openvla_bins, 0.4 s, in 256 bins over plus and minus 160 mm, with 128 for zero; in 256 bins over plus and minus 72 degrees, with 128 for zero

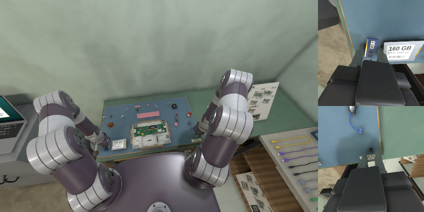R 271 200 835, 0 58 81, 99 -13 9, 24. L -355 266 816, 0 58 81, 100 7 -5, 42. Base. Camera 850, 0 -58 -81

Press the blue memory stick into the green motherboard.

128 128 128 128 128 128 64 128 129 130 128 128 128 114 128 128 128
